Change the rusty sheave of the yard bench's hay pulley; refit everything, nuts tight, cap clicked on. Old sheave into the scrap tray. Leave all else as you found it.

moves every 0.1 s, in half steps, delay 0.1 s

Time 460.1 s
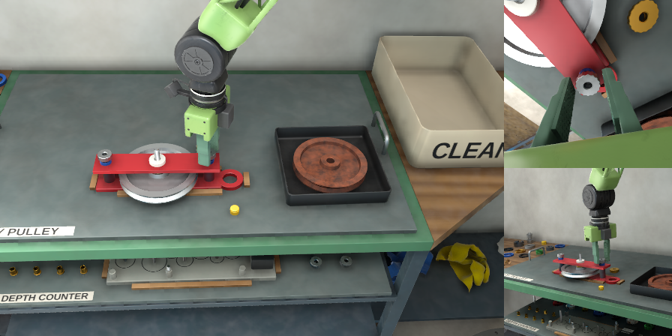C543 R486676441500600500515500599036e556522422

R500500500500418500500
R500500500500418500500
R500500500500416500500
R500500500500416500500
R501500502500418500500
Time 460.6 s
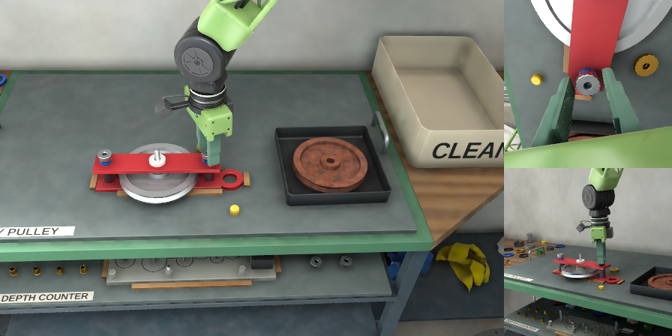C543 R486676441500600500441500580036e556522422

R500500500500418500500
R500500500500416500500
R500500500500416500500
R500500500500418500500
R500500500500420500500
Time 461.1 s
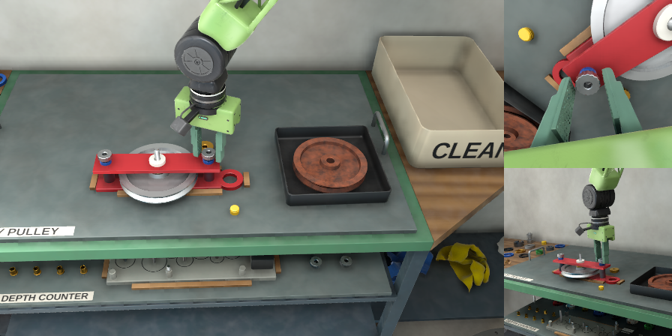C543 R486676442500600500401500516036e556522422

R500500500500420500500
R500500500500418500500
R500500500500416500500
R500500500500416500500
R500500500500416500500
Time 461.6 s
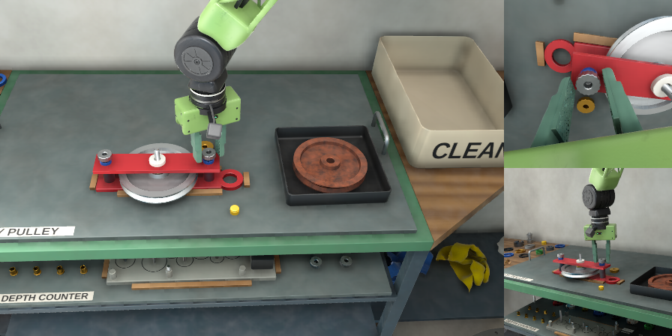C543 R486676442500600500418500442036e556522422

R500500500500432500500
R500500500500466500500
hold
hold
R500500500500500500464
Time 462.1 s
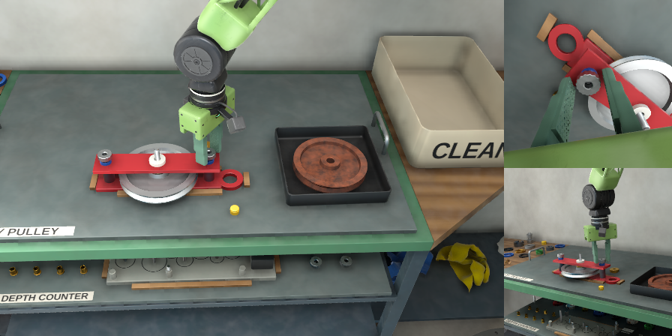C543 R486676442500600500446500416036e556522422

hold
hold
hold
hold
hold
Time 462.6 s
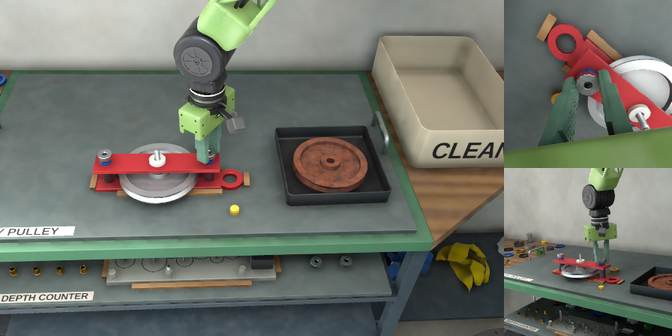C543 R486676442500600500446500416026e556522422

R500500500500516500500
R500500500500548500500
R500500500500574500500
R500500500500584500500
R500500500500584500500
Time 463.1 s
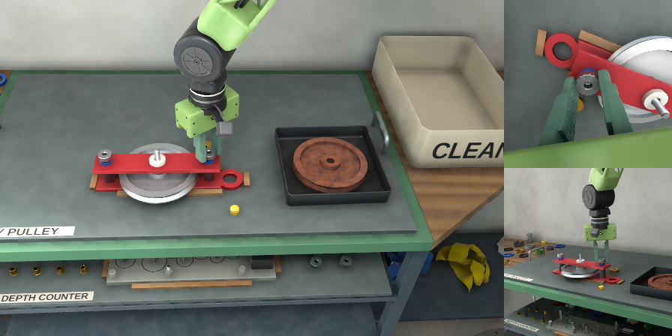C543 R486676442500600500414500450026e556522422

R500500500500582500500
R500500500500582500500
R500500500500582500500
R500500500500580500500
R500500500500582500500
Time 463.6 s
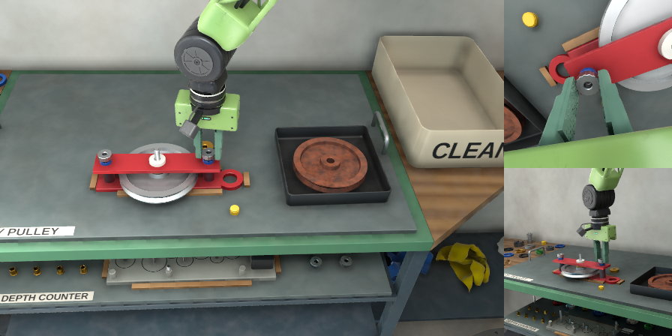C543 R486676442500600500403500523026e556522422

R500500500500584500500
R500500500500584500500
R500500500500582500500
R500500500500582500500
R500500500500584500500
